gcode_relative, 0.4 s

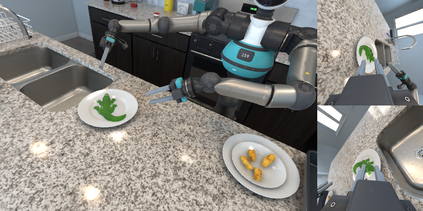R 405 -573 139, 77 29 -57, -30 -63 -72, 26. L 475 -223 156, 34 -81 -48, 1 -51 86, 26. Camera 942 88 597, -66 -38 -65, -56 83 8

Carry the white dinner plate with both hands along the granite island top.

T1 G91 G1 X2.1 Y-7.4 Z-9.3 A12.1 B-12.8 C-4.3 S26.1
T2 G91 G1 X7.2 Y-19.0 Z-28.7 A-10.5 B-2.2 C0.8 S25.8
